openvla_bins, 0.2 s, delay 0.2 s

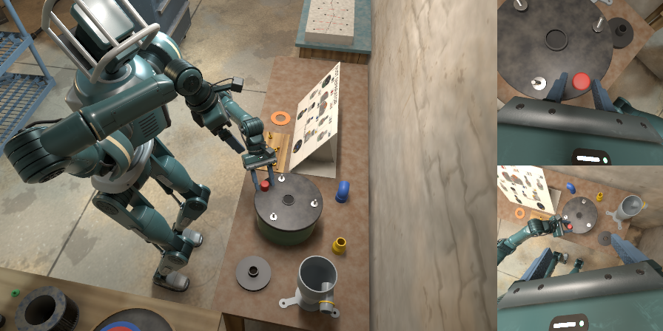R -41 -85 888, 43 44 79, 32 74 -59, 110. L 56 67 1276, 21 93 30, -94 27 -19, 46. Base. Camera 1198, -1 -62 -78

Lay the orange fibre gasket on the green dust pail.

128 128 128 128 128 128 255 128 112 125 129 125 126 107 128 128 128
